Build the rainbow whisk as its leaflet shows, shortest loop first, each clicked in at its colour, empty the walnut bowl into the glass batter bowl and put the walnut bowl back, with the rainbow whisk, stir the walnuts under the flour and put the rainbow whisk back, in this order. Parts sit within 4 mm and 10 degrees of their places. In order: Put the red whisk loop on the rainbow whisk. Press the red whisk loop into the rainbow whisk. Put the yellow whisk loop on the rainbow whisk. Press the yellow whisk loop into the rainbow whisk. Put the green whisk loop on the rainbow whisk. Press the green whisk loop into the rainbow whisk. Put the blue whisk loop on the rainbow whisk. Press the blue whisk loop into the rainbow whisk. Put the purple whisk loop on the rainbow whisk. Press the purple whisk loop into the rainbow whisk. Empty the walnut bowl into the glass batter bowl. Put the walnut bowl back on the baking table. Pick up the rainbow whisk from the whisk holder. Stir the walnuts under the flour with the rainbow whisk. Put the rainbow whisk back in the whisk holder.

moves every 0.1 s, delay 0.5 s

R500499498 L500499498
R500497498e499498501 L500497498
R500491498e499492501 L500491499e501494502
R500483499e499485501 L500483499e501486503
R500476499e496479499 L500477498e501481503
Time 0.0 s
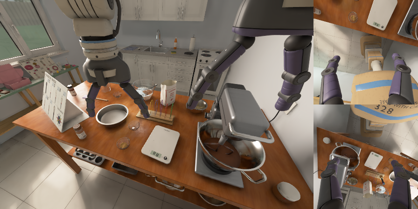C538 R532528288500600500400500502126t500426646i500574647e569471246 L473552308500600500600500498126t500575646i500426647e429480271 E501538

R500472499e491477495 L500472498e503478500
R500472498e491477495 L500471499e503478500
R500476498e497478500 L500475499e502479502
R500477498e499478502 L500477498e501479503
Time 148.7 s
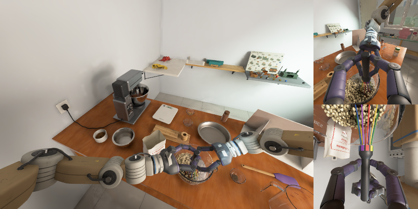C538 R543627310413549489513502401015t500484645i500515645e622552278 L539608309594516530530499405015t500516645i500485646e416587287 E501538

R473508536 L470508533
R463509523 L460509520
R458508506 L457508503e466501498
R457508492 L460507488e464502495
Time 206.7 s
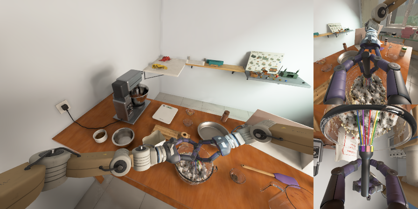C538 R547632323413548488514500401015t500484646i500516646e616560281 L540613321594516530531500405015t500517646i500485646e421588287 E501538

Lt500470484i500542471
hold
hold
hold
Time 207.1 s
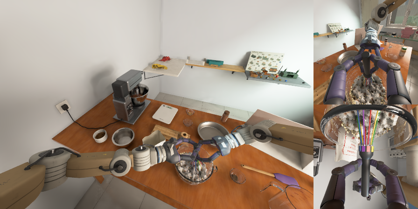C538 R547632323413548488514500401015t500485646i500516646e616560281 L540613321594516530531500405015t500517646i500485646e421588287 E501538

hold
hold
R498501502 L505501504500500499500
R500503503 L512502507
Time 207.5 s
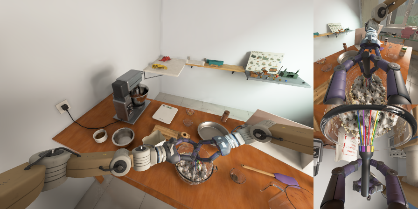C538 R547632323413548488514500401015t500485646i500516646e616560281 L540613321594516530531500405015t500517646i500485646e421588287 E501538

R512500496499500500500 L522499499e524498503
R520495486 L527495487
R512492472 L516491473
R495489462 L496489464
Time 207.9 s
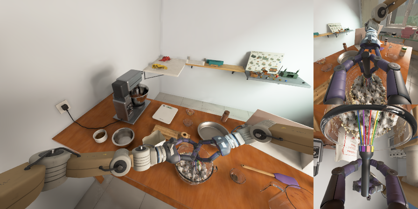C538 R547632323413548488514500401015t500485646i500516646e616560281 L540613321594516530531500405015t500517646i500485646e421588287 E501538

R475486464500500499500 L474487467
R460486475 L461487479e462496499
R453488494 L455488498499500499500
R454491512 L458490516
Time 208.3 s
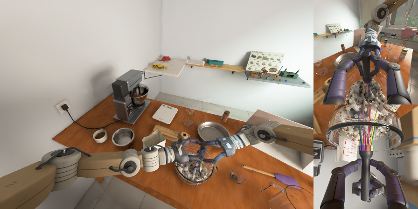C538 R553632321413548488513500401015t500485646i500516646e617560279 L549613319594515530530499405015t500517646i500485646e428588287 E501538

R464495529 L469494532
R477498540 L483498541
R496502542 L503502542e514488514
R513505541 L519505540
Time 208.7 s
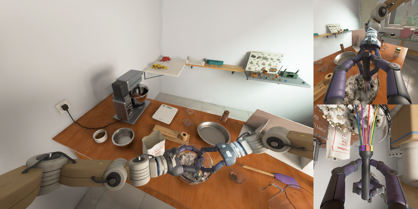C538 R543628311414549489513500401014t500485646i500516646e624558273 L538609309594516530531500405015t500517646i500485645e418590285 E501538

R528508529 L533508527
R537509515 L540509512
R539508498 L541508494
R537507484 L536508481
